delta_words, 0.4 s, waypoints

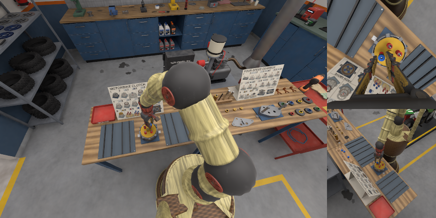R -99 803 407, -1 100 0, -62 0 -78, 27. Base. Camera 925, 0 83 56, 100 0 0

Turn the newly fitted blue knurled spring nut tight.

R right 0 ccw 53
